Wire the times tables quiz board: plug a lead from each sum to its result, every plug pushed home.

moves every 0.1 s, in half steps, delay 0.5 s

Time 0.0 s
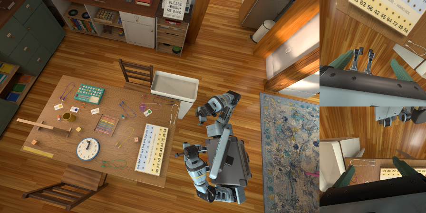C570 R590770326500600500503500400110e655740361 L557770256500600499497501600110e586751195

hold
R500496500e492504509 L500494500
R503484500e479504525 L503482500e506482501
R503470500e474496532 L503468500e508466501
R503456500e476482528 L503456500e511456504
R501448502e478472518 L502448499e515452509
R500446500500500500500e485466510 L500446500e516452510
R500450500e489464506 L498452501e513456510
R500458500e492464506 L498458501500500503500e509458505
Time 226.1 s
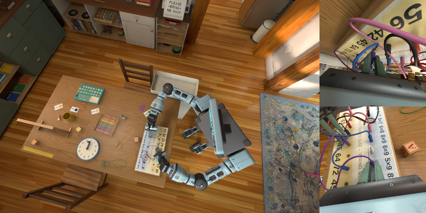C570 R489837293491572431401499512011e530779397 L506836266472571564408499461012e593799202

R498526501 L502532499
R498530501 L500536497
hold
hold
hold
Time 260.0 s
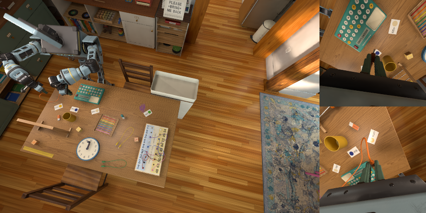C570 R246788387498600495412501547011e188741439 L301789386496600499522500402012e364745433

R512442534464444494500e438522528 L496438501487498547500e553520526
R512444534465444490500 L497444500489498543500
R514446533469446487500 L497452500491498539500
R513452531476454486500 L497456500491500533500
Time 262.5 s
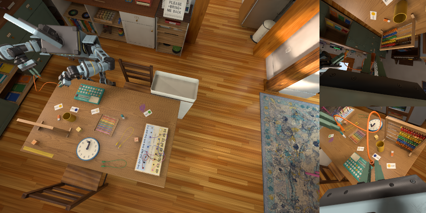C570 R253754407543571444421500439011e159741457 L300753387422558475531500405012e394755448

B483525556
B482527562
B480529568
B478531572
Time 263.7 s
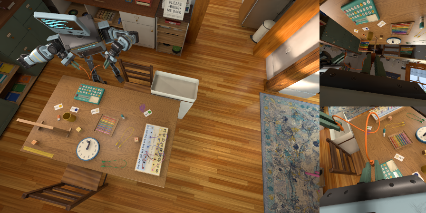C570 R339754433564571470458500409011e232741435 L390753438442557442571500430012e445755535

B475535581
B476534579
B477533576
B479531572
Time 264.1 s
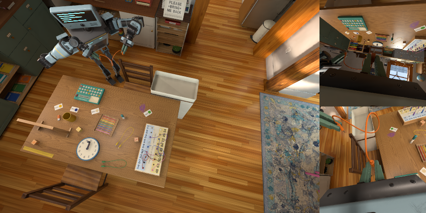C570 R372754459569571485479500402011e272741438 L421753474457557430585500447012e454755588

B480529567
B481526562
B483524556
B486522550
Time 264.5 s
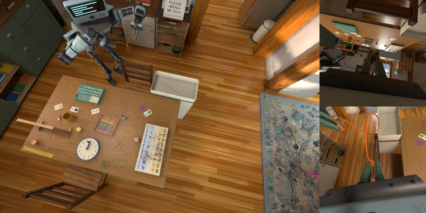C570 R404754500570571505506500400011e310741451 L447753529477557421596500472012e449755640

B488519544
B489516537
B491513529
B494510522
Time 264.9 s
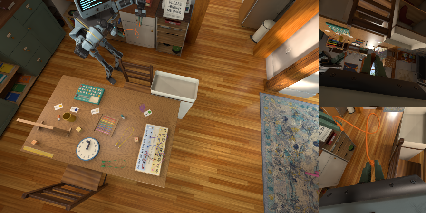C570 R420754536568571519526500404011e338741468 L457753572494557418600500492012e436755682

B497507514
B499503506
hold
hold
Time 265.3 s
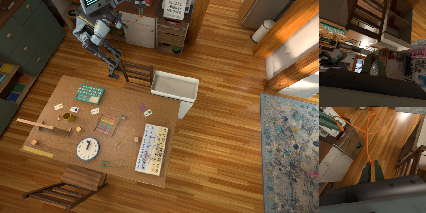C570 R427754560565571528539500408011e354741482 L458753601505557418600500506012e422755707

hold
hold
hold
B501500500
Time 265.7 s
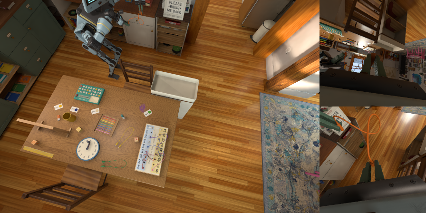C570 R428754569564571531543500410011e359741488 L457753612509557418599500510012e417755716

B504501499
B508501499
B512502499
B515503499
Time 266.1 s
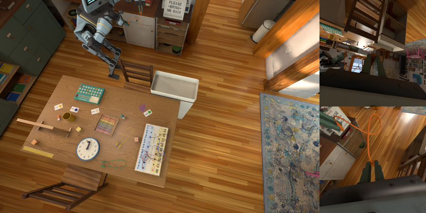C570 R428754569564571531543500410011e359741487 L457753611509557419599500510012e417755716

B518504498
B521504498
B525504497
B529505497
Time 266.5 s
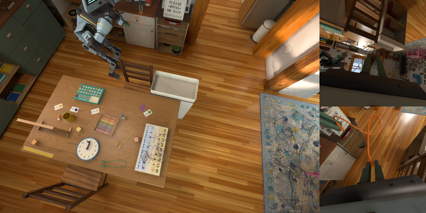C570 R429754568564571531543500410011e360741487 L458752611509557419599500510012e419755715

B532506497
B535506497
B538507496
B541507495
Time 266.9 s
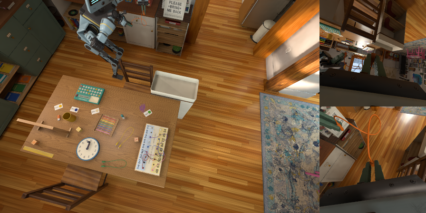C570 R437754567564571530543500410011e367741487 L466752610508557418600500510012e427755714

B544508495
B547508495
B549509495
B552509495
